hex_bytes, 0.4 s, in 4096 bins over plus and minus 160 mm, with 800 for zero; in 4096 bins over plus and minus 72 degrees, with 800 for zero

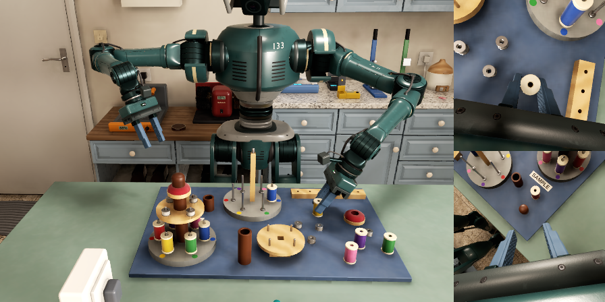R -217 453 1060, 38 88 -28, -60 0 -80, 45. L 251 600 937, -50 87 1, 3 0 100, 27. Base. Camera 643, 0 42 91, 100 1 0

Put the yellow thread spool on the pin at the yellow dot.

80080080080080080096695D7D97037CB7FE85DFFE800800800
